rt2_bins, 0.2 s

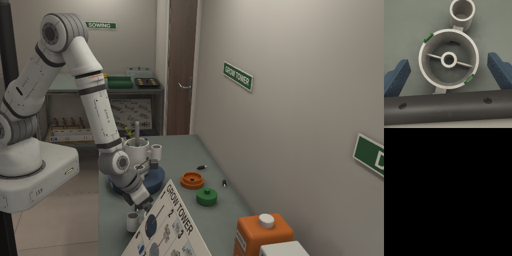R 554 21 884, 41 37 -83, 67 -74 0, 106. Base. Camera 899 -809 1509, -26 90 -36, 95 30 6

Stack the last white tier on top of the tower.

0 133 133 109 128 128 128 9 128 128 128
